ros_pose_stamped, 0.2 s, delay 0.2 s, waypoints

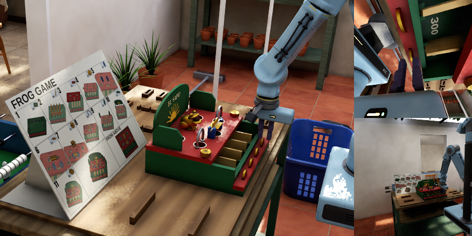R 372 89 74, 0 0 -100, 100 -1 0, 14. Camera 147 1438 730, 31 -85 -42, -93 -36 5
pose: {position: {x: 0.3722, y: 0.0888, z: 0.0737}, orientation: {x: 0.711, y: 0.703, z: 0.000, w: 0.001}}
gripper: {position: 0.0140}

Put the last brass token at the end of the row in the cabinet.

pose: {position: {x: 0.3735, y: 0.0896, z: 0.1104}, orientation: {x: 0.711, y: 0.703, z: -0.001, w: -0.002}}
gripper: {position: 0.0500}
